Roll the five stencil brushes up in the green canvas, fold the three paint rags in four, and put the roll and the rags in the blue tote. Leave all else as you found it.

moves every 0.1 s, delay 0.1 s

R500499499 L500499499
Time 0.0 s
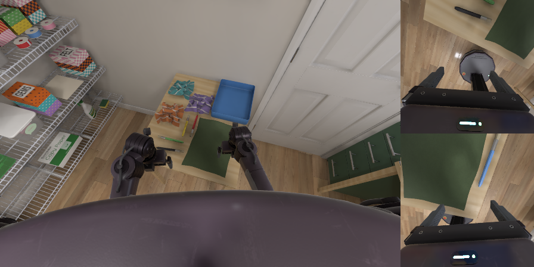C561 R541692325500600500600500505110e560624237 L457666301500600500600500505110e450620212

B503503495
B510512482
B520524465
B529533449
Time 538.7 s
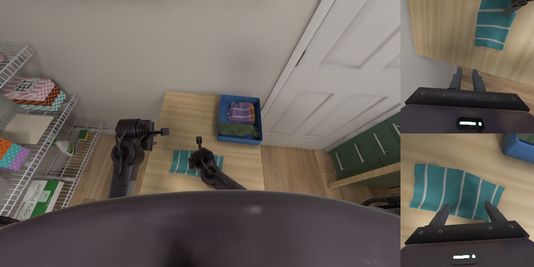C561 R504693315503597523599494515084e567623243 L452654330504594533498533406024e449623223

R491503505500513504500 L495485510
R493503505500511503500 L497487508500499500500
R494503504500510502500 L498490506
R495501503500508502500 L498492505501499500500
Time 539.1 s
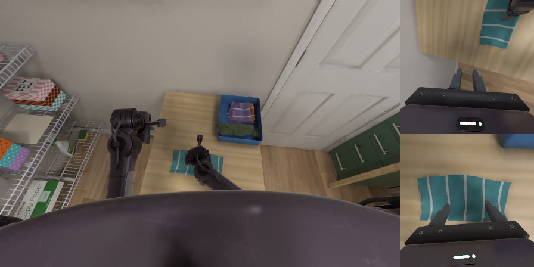C561 R500695318502597523600499495084e560624243 L450648334503594533500533406024e449623229

R497500501500505502500 L499495503
R499500499500503501500 L500496501
R500500499
hold
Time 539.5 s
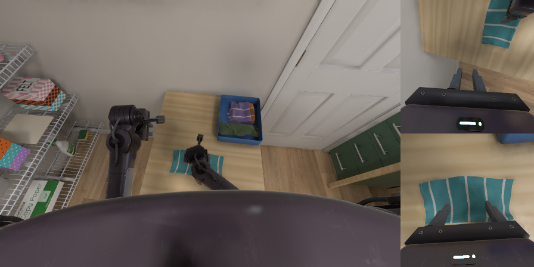C561 R500695318502597522600500491084e559624243 L450647335503594534500534406024e450624230

hold
hold
hold
L502500499
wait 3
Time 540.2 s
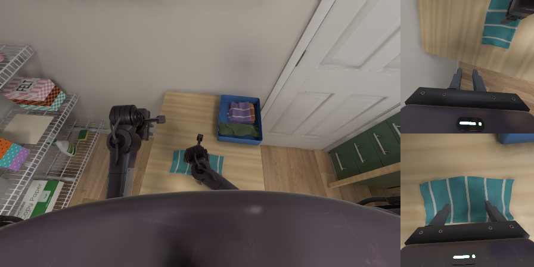C561 R500695318502597522600500491084e559624243 L450647335503594534500534406024e449624230

R500502500
R500506502
R499509504
R499512504
R500512503
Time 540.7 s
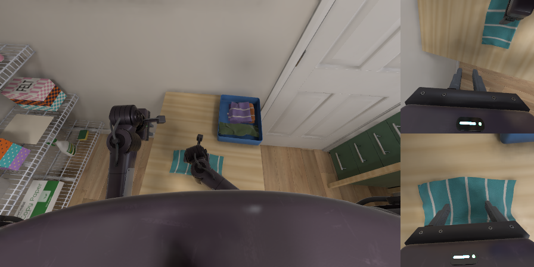C561 R499699320502597522600500491084e556624244 L450647335503594534500534406024e449624230

R500511503
R500510502
R500509500
R501509500
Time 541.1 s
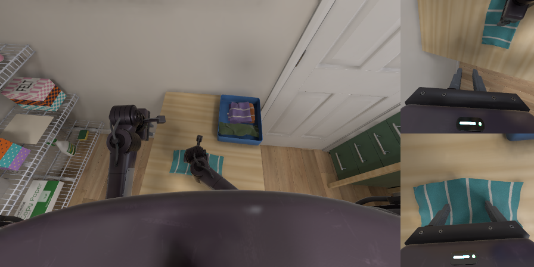C561 R499704321502597522600500491084e553623245 L450647335503594534500534406024e449624230

R501508500
R500506500
R500503500
R501503499
